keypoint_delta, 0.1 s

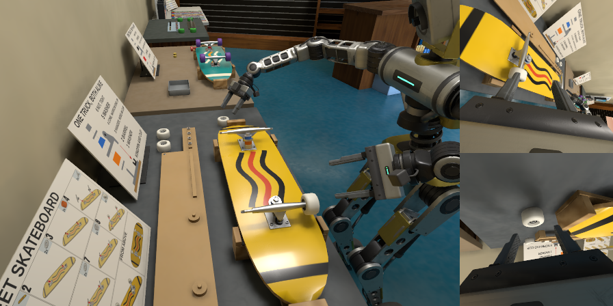R -9 572 1222, -55 71 -45, 64 0 -77, 70. L 243 422 522, -78 50 38, -11 -71 70, 64. Base. Camera 645, 0 56 83, 100 1 0

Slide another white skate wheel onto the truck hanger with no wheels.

R495511498 L500500500 B500500500
